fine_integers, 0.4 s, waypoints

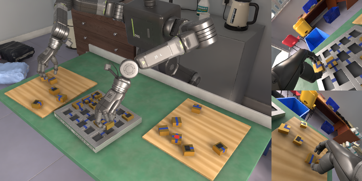R 588 -193 58, 0 0 -100, 100 0 0, 38, tips 15 20 124, 24 73 125, 6 73 125, -10 40 66, -21 39 59. L 631 300 70, 0 0 -100, -100 2 0, 30, tips 15 -24 124, 24 -69 125, 7 -69 125, -10 -43 56, -22 -41 51. Base. Camera 1071 874 704, -59 -57 -57, -69 72 0
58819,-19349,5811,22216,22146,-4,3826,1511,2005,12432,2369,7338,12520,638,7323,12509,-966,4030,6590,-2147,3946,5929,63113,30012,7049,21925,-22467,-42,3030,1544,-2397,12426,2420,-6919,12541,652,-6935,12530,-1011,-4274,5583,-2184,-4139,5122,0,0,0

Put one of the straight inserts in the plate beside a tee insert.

58816,-19320,5796,22206,22165,-10,4177,1511,1705,12432,2369,7639,12520,638,7723,12509,-967,4032,6605,-2114,3963,5922,63137,30127,6955,21772,-22663,4,1507,1741,-4495,11835,2242,-5812,12240,574,-5932,12230,-1060,-4229,5586,-2101,-4031,5123,23,84,2
